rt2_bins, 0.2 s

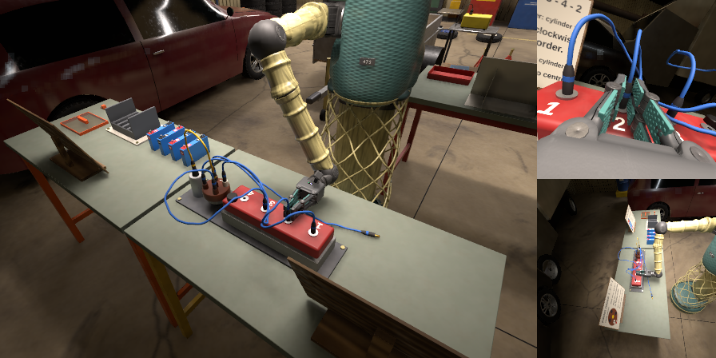R 841 -85 143, 97 -23 1, -23 -97 0, 14. Camera 1478 140 815, -71 -33 -63, -40 92 -4

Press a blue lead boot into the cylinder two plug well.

0 128 128 128 128 128 128 254
